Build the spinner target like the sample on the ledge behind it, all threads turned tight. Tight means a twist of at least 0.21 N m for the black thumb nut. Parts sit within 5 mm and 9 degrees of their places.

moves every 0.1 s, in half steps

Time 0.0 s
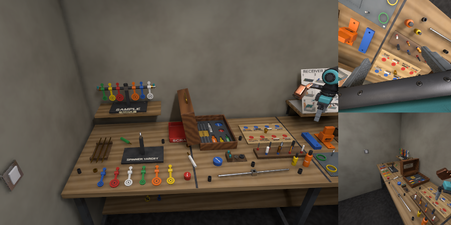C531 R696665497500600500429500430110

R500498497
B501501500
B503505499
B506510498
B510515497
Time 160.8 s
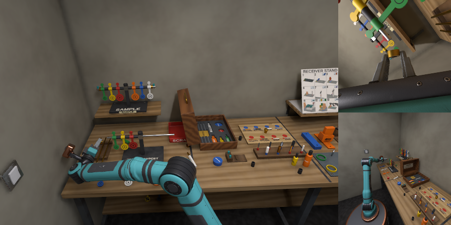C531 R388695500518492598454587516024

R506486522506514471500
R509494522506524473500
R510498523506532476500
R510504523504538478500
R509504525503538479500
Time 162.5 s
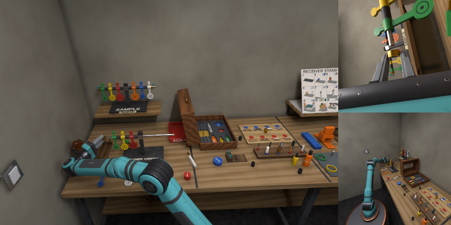C531 R391697510557475578499595531024

R510496502501502501500
R517496501
R523496501
R528496499
R530496500
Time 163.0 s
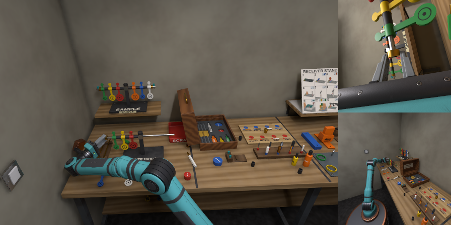C531 R395697510558475578499595531024

R530498500
R530498500
R530496500
R527496500
R521496500
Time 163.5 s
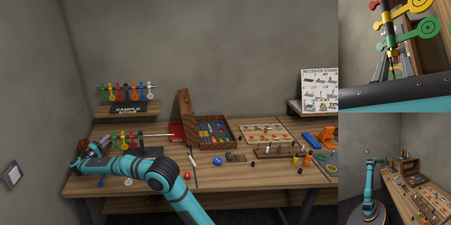C531 R400697510558475578499595531024

R516498499
hold
hold
R504496499
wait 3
R503496500500500500514
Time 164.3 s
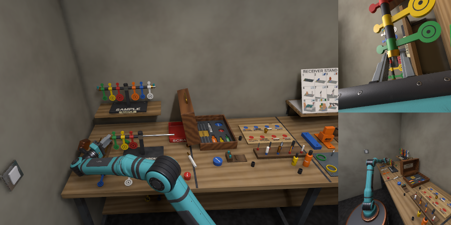C531 R402697510558475578499595531024

hold
hold
hold
R503498497
R503500492
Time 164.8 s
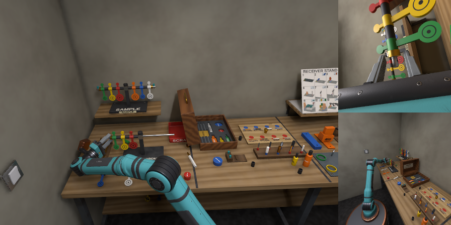C531 R402697510557475578499595531038

R501502483
R500506470499500501500
R501510459497502503486
R513514448495502507500
R529516442494502511500
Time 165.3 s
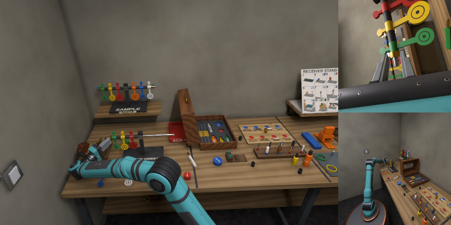C531 R402699503558477578498595530024

R553516442491504516500
R572514446487504522500
R595512453484506527500
R613510461480508531500
R625510469480508534500
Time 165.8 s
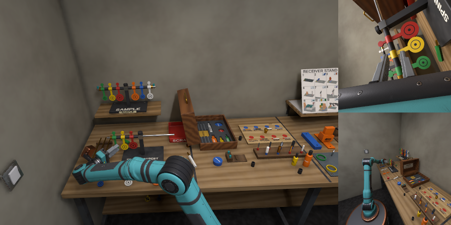C531 R416702492562492578485596522024

R630510474478508536500
R631508479480508534500
R633508483478510533500
R631508487478510533500
R631506490480510531500
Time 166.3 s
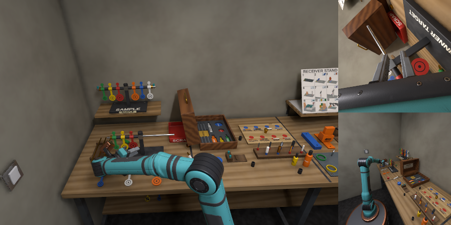C531 R448705487566523572459591508024

R631504493480508531500
R631506493480508531500
R631506493480508531500
R629506491481510530500
R629504491481510530500
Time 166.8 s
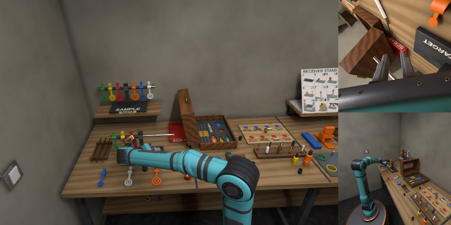C531 R477707485561549562439579499024

R627504491481508530500
R625502493483508532500
R621504491483508529500
R617504492484508527500
R611504492483506526500
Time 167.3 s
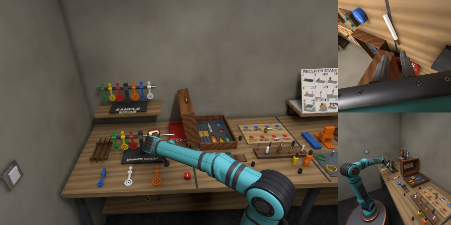C531 R502709483553568551423564494024

R605502492485506525500
R597502491486506523500
R590500492487506522500
R587500492487506522500
R584500492488506519500
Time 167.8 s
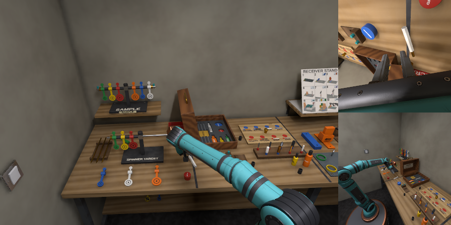C531 R524710482540582540412547491024

R580500493489506518500
R577500493489506518500
R575500494489506518500
R573500494491506516500
R570500497491504516500
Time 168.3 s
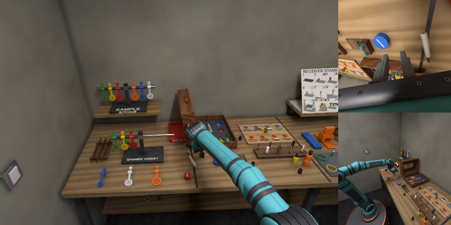C531 R542710480529591531406532492024

R568500501489504515500
R569502508488506516500
R570506521486506515500
R571510531485506516500
R573512545484508515500
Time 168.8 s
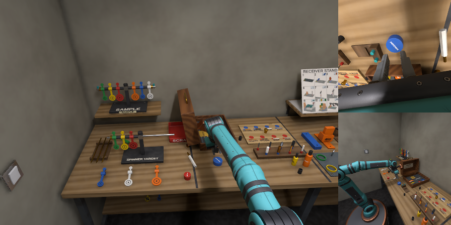C531 R559712483516597520402518494024

R572514556482508516500
R572516562482508516500
R569516562482508516500
R562514554484508515500
R551512545485506511500
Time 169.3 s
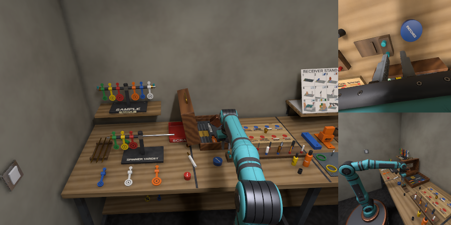C531 R575715497504600505400504498024

R537508532490504507500
R524504521493502504500
R512500511497502503500
hold
hold
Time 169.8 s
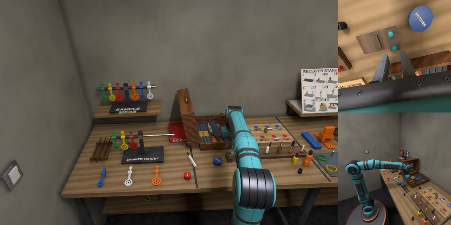C531 R581717502500600500400500500024

hold
hold
R499498496
R496498496
R495498494
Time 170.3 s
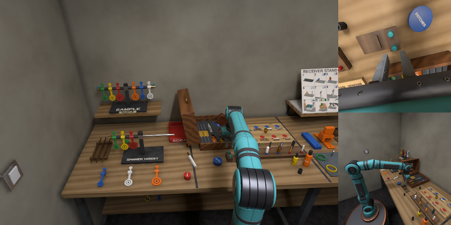C531 R581717502500600500400500501024

hold
hold
hold
hold
hold
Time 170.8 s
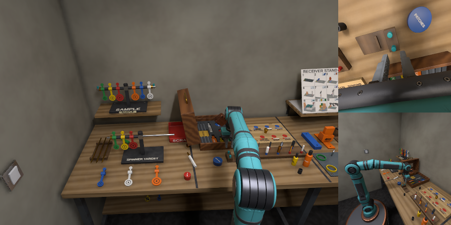C531 R580717501500600500400500501024

hold
hold
R500504497
R502514496
R502528496
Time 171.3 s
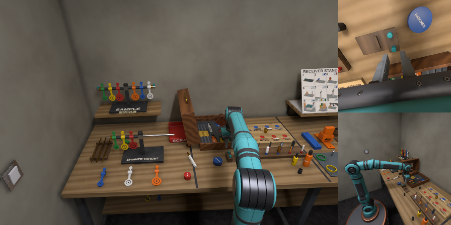C531 R580718501500600500400500501024

R502536496
R502540496
R502538496
R500526497
R500516497
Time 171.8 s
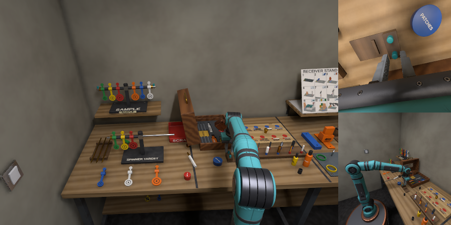C531 R581727501500600500400500501024

hold
hold
hold
R499496499500500500475
hold
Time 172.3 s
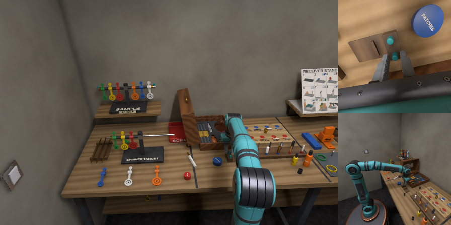C531 R581728501500600500400500501022

hold
hold
R499494496
R499488496
R500476497
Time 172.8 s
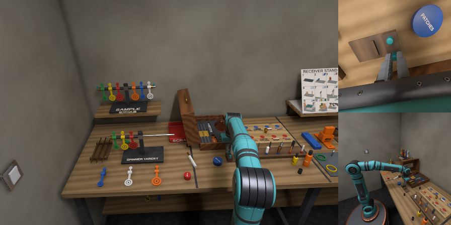C531 R581727501500600500400500501011

R500462497
R497448497
R493434498
R485424498500504500500
R472418498500508500500
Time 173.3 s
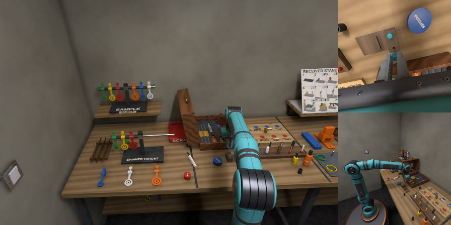C531 R580715501500600500400500501011

R452416497501514501500
R435416496501518501500
R418418496503524500500
R404420498503528500500
R394422499504530502500
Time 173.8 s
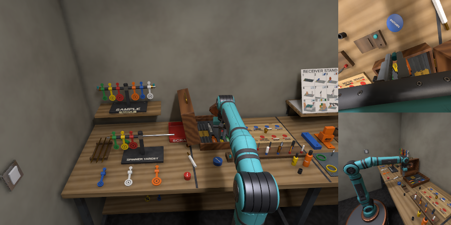C531 R567699501500600501401500514011

R388424498503530503500
R387430497503530503500
R385436498503532503500
R383444498503532503500
R378452499501532501500
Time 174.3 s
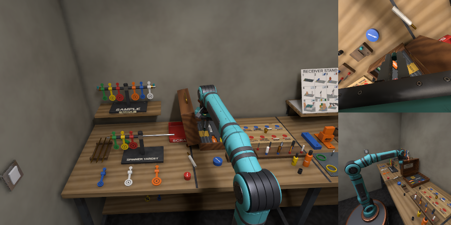C531 R542683502500600504407498538011

R374462500500530503500
R372474502500530503500
R371480503500530503500
R370484501499530501500
R368486503499530501500
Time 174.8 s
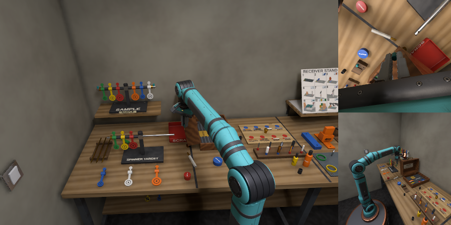C531 R513676502500600504419498559011

R368486503499530501500
R368486503499532501500
R367486501499532501500
R367488501499530501500
R368488503499530501500
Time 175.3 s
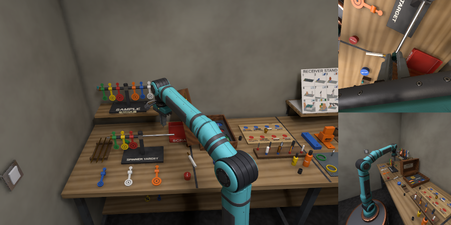C531 R480673504501600503438498578011

R368488503499530501500
R368486503500530503500
R368486503500530503500
R370486501499530501500
R368488503499530501500
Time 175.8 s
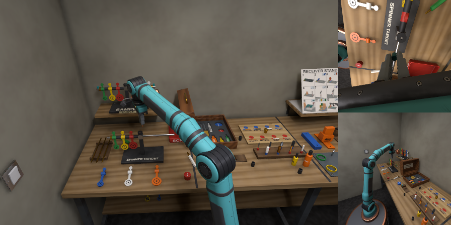C531 R453671505501600503456498590011

R368488503499530501500
R371488503499530501500
R372490502499530501500
R377502503497530503500
R385516504497528503500
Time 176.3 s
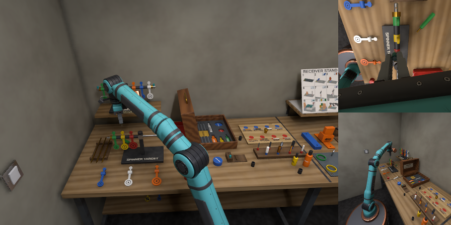C531 R423669506501600502479499598011

R401534506497526503500
R416548505499522501500
R437556505499518501500
R456558505500512503500
R473550503500508503500
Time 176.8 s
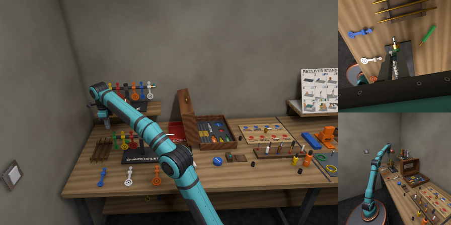C531 R402678508501600500497500600011

R487540501
R496524501500502500500
R500510500
hold
hold
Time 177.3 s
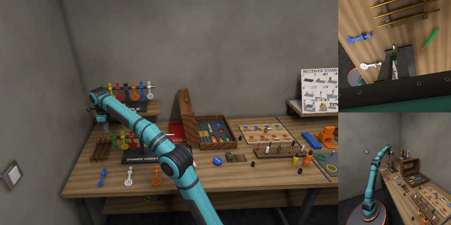C531 R399686508500600500500500600011

hold
hold
R504498499
R507496502
hold
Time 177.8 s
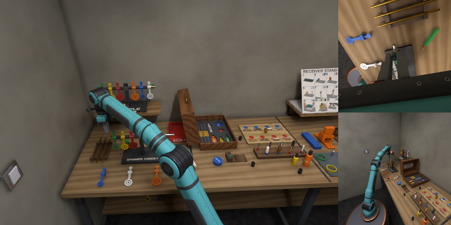C531 R399686508500600500500500600011

R507496502
hold
hold
hold
hold
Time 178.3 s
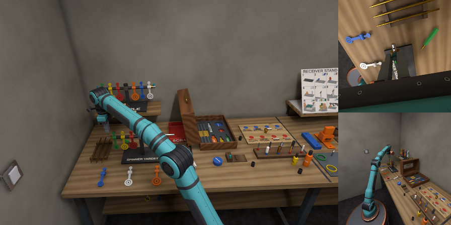C531 R400686509500600500500500600011

hold
hold
hold
hold
hold
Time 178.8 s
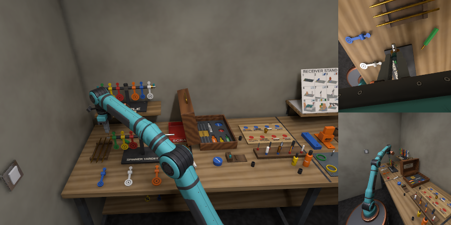C531 R400686509500600500500500600011

hold
hold
hold
hold
hold
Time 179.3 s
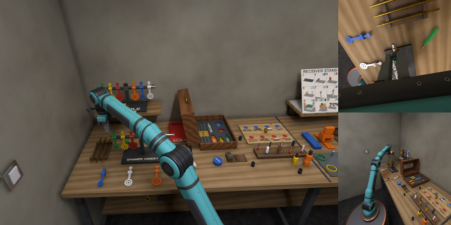C531 R400686509500600500500500600011

hold
hold
hold
hold
R503502497
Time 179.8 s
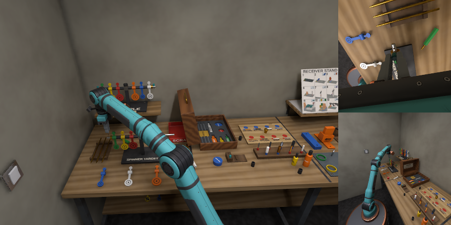C531 R400686509500600500500500600011

R503506497
R500512497
R501514499
R501514499
R504508499
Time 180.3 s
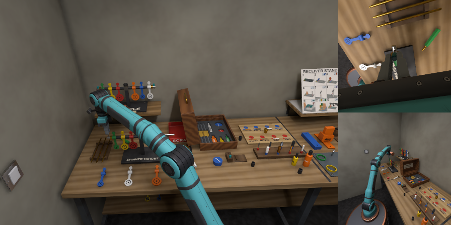C531 R399689508500600500500500600011

hold
hold
hold
R501498499
hold
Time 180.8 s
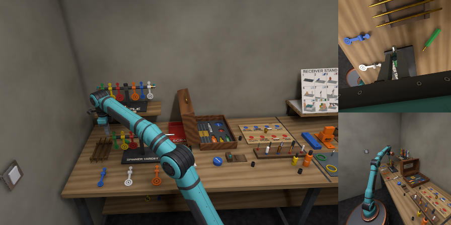C531 R400689508500600500500500600011

hold
R503500500
R503506500
R504514499
R504518499
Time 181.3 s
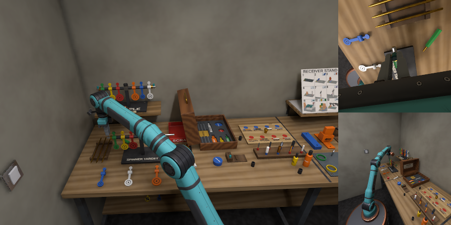C531 R399691508500600500500500600011

R504516499
R503512500
R503506500
hold
hold
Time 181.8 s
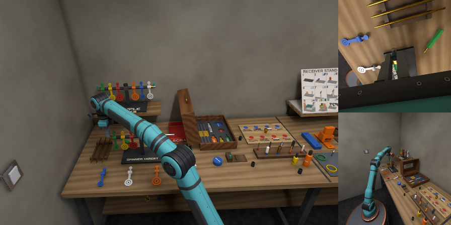C531 R400694508500600500500500600011

hold
hold
hold
hold
hold
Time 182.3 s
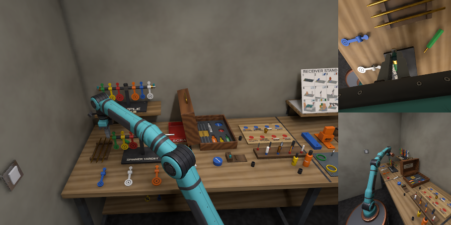C531 R400694508500600500500500600011

hold
hold
hold
hold
hold
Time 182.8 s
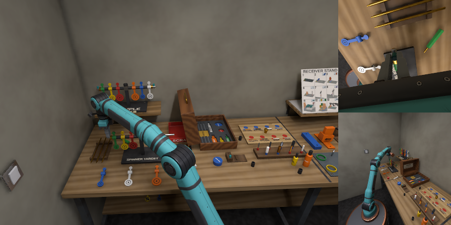C531 R400694508500600500500500600011

hold
R501498499500500500513
hold
hold
R504492499
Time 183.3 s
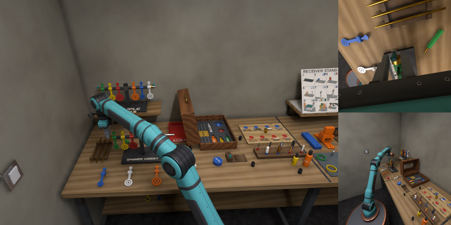C531 R399694508500600500500500600024

R504484499
R506472500
R508458500501498501504
R519448507501494501500
R533440510501490501500
